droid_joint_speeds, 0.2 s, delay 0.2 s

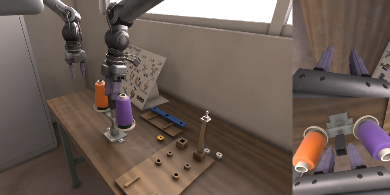R joints 82 4 -114 103 -66 -2 5, 285 14 199, -20 -1 -98, 4 -100 0, 36. L joints 80 77 -122 120 -53 -22 30, 282 382 171, 0 0 -100, 99 -13 0, 42. Torso joints 553. Base. Camera -9 -592 528, 54 70 -46, 80 -61 1

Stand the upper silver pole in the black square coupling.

[0.14, 0.66, 0.14, 0.37, -0.08, -0.05, 0.56, 0.55, 0.01, 0.02, 0.00, 0.00, -0.01, 0.01, -0.02, 0.55, -0.001, 0.000, 0.000, 0.00]
